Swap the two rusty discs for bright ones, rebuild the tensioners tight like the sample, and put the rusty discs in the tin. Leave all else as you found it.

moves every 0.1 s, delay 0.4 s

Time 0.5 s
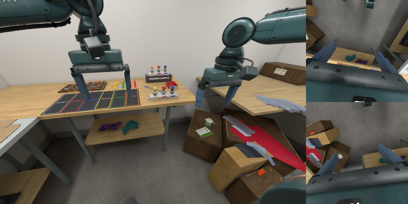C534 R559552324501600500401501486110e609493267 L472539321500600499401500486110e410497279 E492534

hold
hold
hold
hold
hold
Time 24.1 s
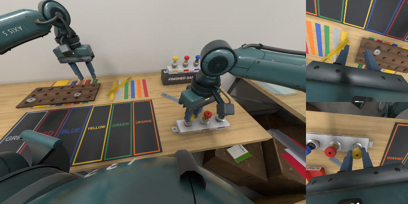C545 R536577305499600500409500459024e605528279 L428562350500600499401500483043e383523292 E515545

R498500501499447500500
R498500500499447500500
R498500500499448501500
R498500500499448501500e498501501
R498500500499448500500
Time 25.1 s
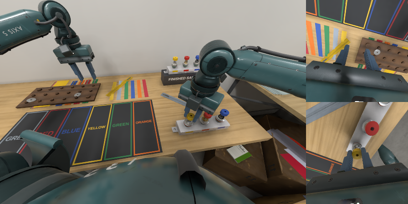C545 R536577306500600501579500439024e604533280 L428563350500600499401500483043e382523292 E515545

R499500499499448499500e499501501
R499500499499447499500
R499500500499451499500
R500500500499470500500
R500500500499489500500
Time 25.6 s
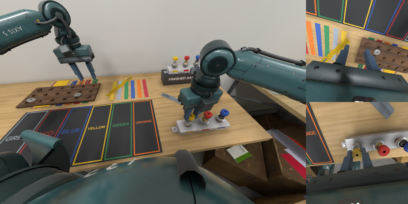C545 R536577306500600501595500532024e604536280 L428563350500600499401500483043e383523292 E515545

hold
hold
R500500500500500500513
hold
hold
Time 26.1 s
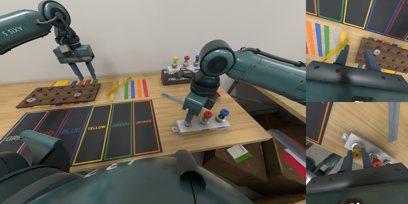C545 R535577306500600501562500578024e603537281 L428563350500600499401500483043e383523292 E515545

hold
R500500500500504500500
R500500500500522500500
R500500500500541500500e499494500
R500500500500551500500
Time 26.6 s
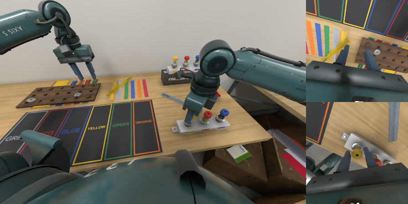C545 R535577306500600501562500578037e603537281 L428563350500600499401500483043e383523292 E515545

R500499500500552500500
R500500500501552500500
R500500500501552499500
R500500499500552500500e501494499
R500500500500552500500
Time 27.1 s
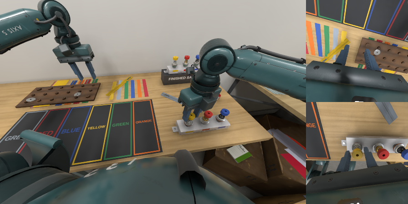C545 R535576306500600500596500528037e604535280 L428562350500600499401500483043e383523292 E515545

R500500500501552500500
R500500500501552500500
R500500500500553500500
R500500500500553500500e501494499
R500500500500552500500
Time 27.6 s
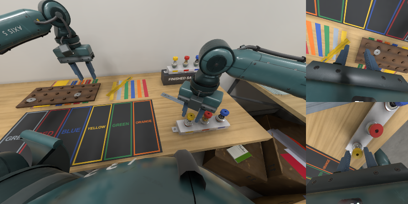C545 R535577306500600500577500436037e604533280 L428562350500600499401500483043e383523292 E515545

R500500499501552500500
R500500500501552500500
R500500500500552500500e499491499
R500500500500552500500
R500500500501552500500
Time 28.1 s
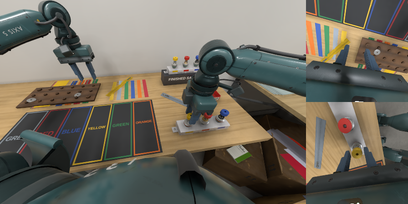C545 R535577306500600499489499401037e604531280 L428563350500600499401500483043e383523292 E515545

R500500500501552500500
R500500500500552500500
R500500500500552500500
R500500500501552500500e500491498
R500500500501552500500
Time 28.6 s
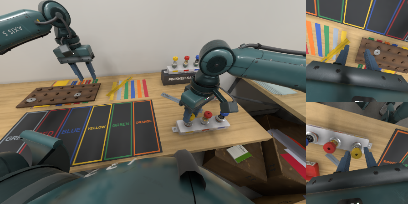C545 R535577306500600500411500454037e604528279 L428563350500600499401500483043e383523292 E515545

R500499500501552500500
R500500500500552500500
R500500500500552500500e501492498
R500500500501553500500
R500500500501549500500
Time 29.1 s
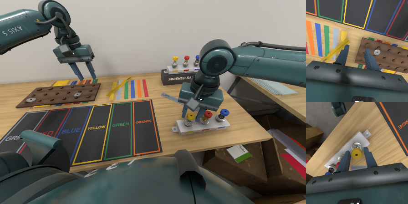C545 R535577306500600500412500548037e604525279 L428562350500600499401500483043e383523292 E515545

R500500500500530500500
R500500500500511500500
hold
R500500500500500500463
hold
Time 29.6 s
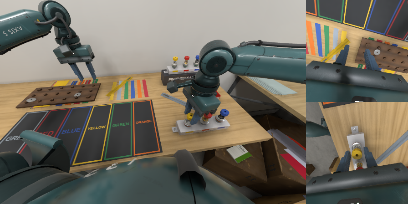C545 R535577306500600500485500599037e604521278 L428563350500600499401500483043e383523292 E515545

hold
R500500500
R500500500500496500500
R500500500500478500500
R500500500500459500500
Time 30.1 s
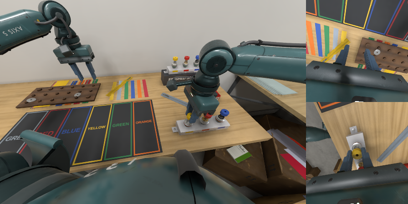C545 R535577306500600500489500599025e604521278 L428563350500600499401500483043e383523292 E515545

R500500500500450500500e500505501
R500500500499448500500
R500500501499447500500
R500500501499447500500
R499500501499448500500e498504502
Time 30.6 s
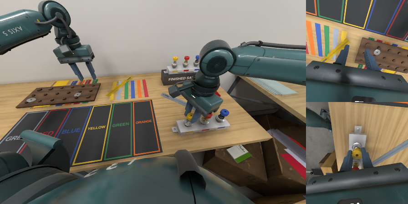C545 R535577306500600500450500587024e604523278 L428563350500600499401500483043e383523292 E515545

R499500501499448500500
R499500501499448500500
R499500501499448500500
R499500501499448500500
R499500501499448500500e498503502
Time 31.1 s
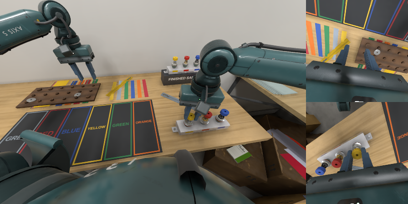C545 R535577306499600500401499516024e604526279 L428563350500600499401500483043e382523292 E515545

R498500501499448500500
R498500501499448500500
R498500501499447500500
R498500501499447500500
R498500500499448500500e500504501
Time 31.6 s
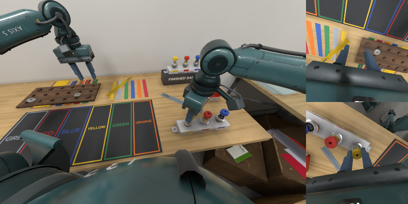C545 R536577306500600500432500427024e604529279 L428562350500600499401500483043e382523292 E515545

R498500500499448501500
R498500500499448501500
R498500500499448500500
R498500500499447500500e499502501
R498500500498447500500
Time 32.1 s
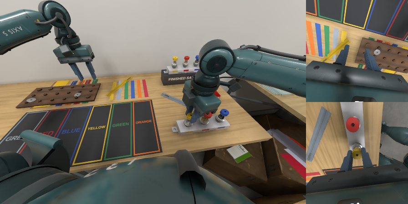C545 R536577306501600500532500405024e604532280 L428563350500600499401500483043e382523292 E515545

R498500500498448500500
R499500500499448500500
R499500500499448500500
R499500500499448500500
R499500500499448500500e498499501
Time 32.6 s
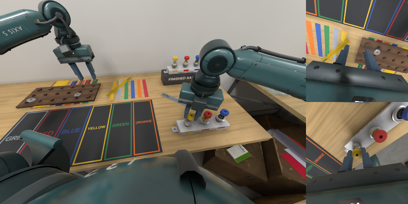C545 R536577306500600501597500474024e604534280 L428563350500600499401500483043e382523292 E515545

R499500500499451500500
R499500500499469500500
hold
hold
R500500500500500500500
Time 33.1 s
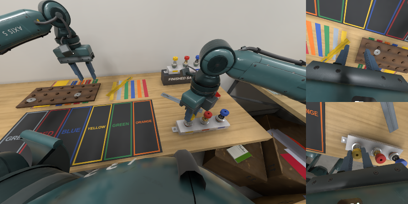C545 R535577306500600501576500565024e603536281 L428563350500600499401500483043e382523292 E515545

hold
R500500500500500500513
hold
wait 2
R500500500500504500500
R500500500500522500500
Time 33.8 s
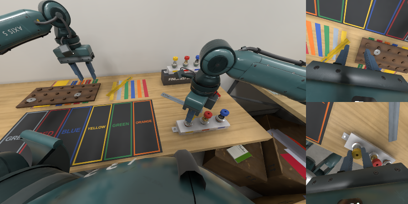C545 R536577306500600501562500578024e604536281 L428563350500600499401500483043e383523292 E515545

R500500500500541500500
R500500500500550500500
R500500500500552500500
R500500500501553500500e499494500
R500500500501553499500
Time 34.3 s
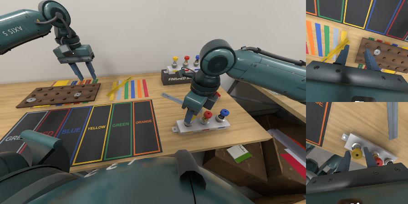C545 R536577306500600501573500569037e604536281 L428563350500600499401500483043e383523292 E515545

R500500500500552500500
R500500500500552500500e499495500
R500500500501552500500
R500499500501552500500
R500500500500552500500
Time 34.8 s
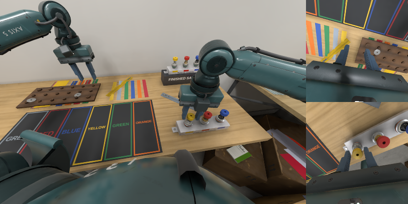C545 R535577306501600500598500479037e603535281 L428563350500600499401500483043e383523292 E515545

R500500500500552500500e500492499
R500500499501552500500
R500500499501552500500
R500500500500552500500
R500500501500552500500
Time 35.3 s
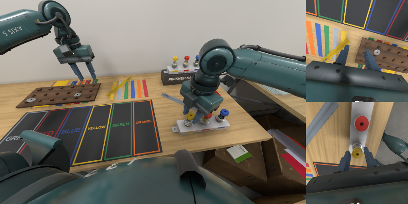C545 R535576306500600500537500407037e604533280 L428563350500600499401500483043e383523292 E515545

R500500500501552500500e500494499
R500500500501552500500
R500500500500552500500
R500500500500553500500e500494499
R500500500501553500500
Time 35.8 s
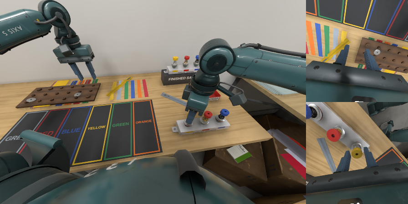C545 R535576306500600500444500417037e604530280 L428562350500600499401500483043e383523292 E515545

R500500500501552500500e501493498
R500500500501552500500
R500500500501552500500
R500500499500552500500e500491498
R500500500500552500500
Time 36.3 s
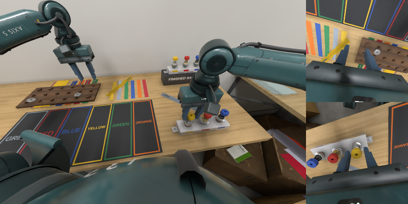C545 R535576306500600500400500492037e604527279 L428563350500600499401500483043e383523292 E515545

R500499500501552500500
R500500500501549500500
R500500500501531500500
hold
R500500500500501500500
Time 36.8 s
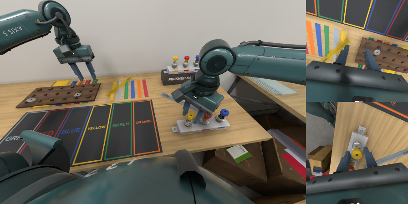C545 R535576306500600500445500584037e604522278 L428563350500600499401500483043e383523292 E515545

R500500500500500500463
hold
hold
hold
R500500500500496500500
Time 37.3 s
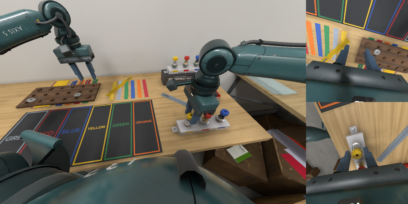C545 R535576306500600501489500599037e604521278 L428563350500600499401500483043e383523292 E515545

R500500500499478500500
R500500500499458500500e502504500
R500500500499450500500
R500500500499448500500
R500500501499448500500
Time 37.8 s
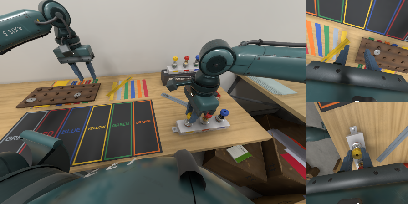C545 R535576306500600500487500599024e604521278 L428563350500600499401500483043e383523292 E515545

R500500501498448500500
R500500501498448500500e498504502
R499500501499448500500
R499500501499448500500
R499500501499448500500
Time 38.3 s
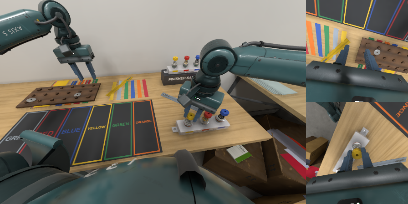C545 R535576306500600501415499553024e604525278 L428563350500600499401500483043e383523292 E515545

R499500501500447500500
R498500501500447500500e498503502
R498500501499448500500
R498500501499448500500
R498500501499448500500
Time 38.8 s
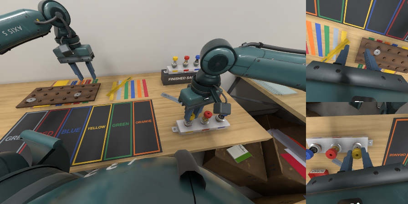C545 R536576305500600500405499468024e604528279 L428562350500600499401500483043e382523292 E515545

R498500501499448500500
R498500500499447501500e499503501
R498500500499447501500
R498500500499448500500
R498500500499448500500
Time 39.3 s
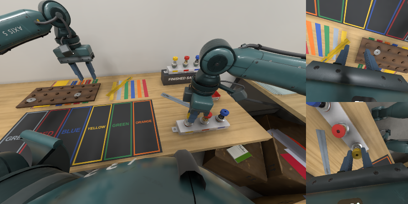C545 R536576306501600500484500401024e604531280 L428563350500600499401500483043e382523292 E515545

R498500500498448500500
R498500500498447500500
R498500500499447500500e499503501
R499500499499448500500
R499500499499448500500
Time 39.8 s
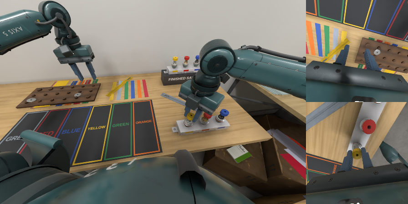C545 R536577306501600501573500432024e604534280 L428563350500600499401500483043e382523292 E515545

R499500499499448500500
R499500500499448499500e499500501
R499500500499451499500
R499500500499469499500
hold
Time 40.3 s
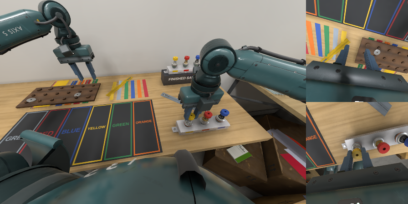C545 R536576306500600501597500523024e604536280 L428563350500600499401500483043e383523292 E515545

R500500500
hold
R500500500500500500513
hold
hold
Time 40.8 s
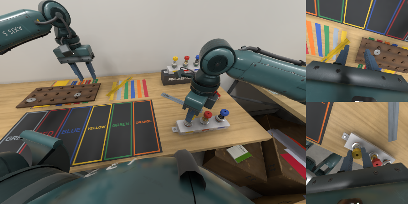C545 R535576306500600501563499578024e603537281 L428563350500600499401500483043e382523292 E515545

hold
R500500500500504500500
R500500500500522500500
R500500500500541500500
R500500500500550500500
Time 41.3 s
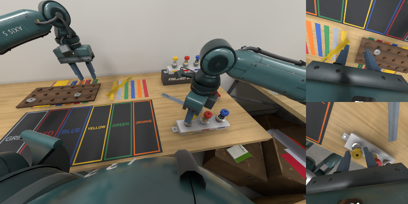C545 R535576306500600501562499578037e603537281 L428563350500600499401500483043e383523292 E515545

R500500500500552500500e499493500
R500500500500552500500
R500500500501552500500
R500500500501552499500
R500500500500553499500
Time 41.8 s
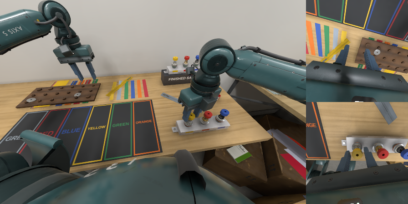C545 R535576306500600500596500528037e603536281 L428563350500600499401500483043e383523292 E515545

R500500500500553500500e501495499
R500500500501552500500
R500499499501552500500
R500500499501552500500
R500500500500552500500e500492499
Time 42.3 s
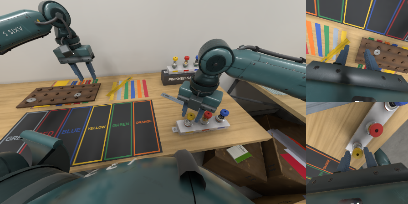C545 R535577306501600500576499435037e603534281 L428563350500600499401500483043e383523292 E515545

R500500500500552500500
R500500500501552500500
R500501500501552500500
R500500500501552500500
R500499500500552500500e502494498
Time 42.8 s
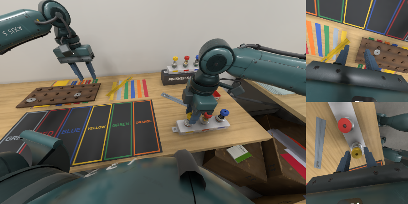C545 R535576306500600499489499401037e604531280 L428563350500600499401500483043e383523292 E515545

R500499500500552500500
R500500500501553500500
R500500500501552500500e501493498
R500500500501552500500
R500500500501552500500
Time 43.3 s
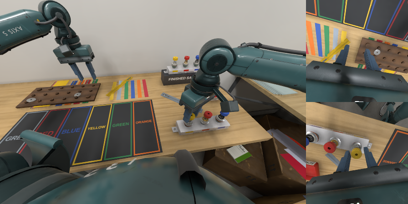C545 R535576306500600499411500454037e604528279 L428563350500600499401500483043e383523292 E515545

R500500500500549500500
R500500500500531500500
hold
hold
R500500500500500500463
